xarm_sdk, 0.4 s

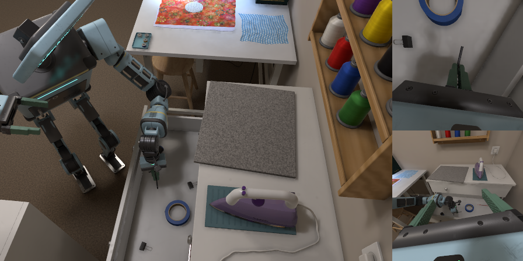R 434 -111 617, 53 79 -31, 85 -51 15, 110. L 569 153 80, 26 -14 -96, -49 -87 0, 4. Camera 1160 -105 1333, -44 37 -82, 64 77 0
right.set_servo_cartesian([433.6, -110.7, 617.4, 153.7, -69.6, 84.0])
right.set_gripper_position(850)
left.set_servo_cartesian([569.3, 153.4, 79.6, -179.9, -17.2, -29.4])
left.set_gripper_position(33)

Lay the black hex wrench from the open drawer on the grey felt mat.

right.set_servo_cartesian([433.7, -110.7, 617.3, 153.7, -69.5, 83.9])
left.set_servo_cartesian([569.4, 152.6, 85.0, -180.0, -17.2, -29.3])
left.set_gripper_position(0)
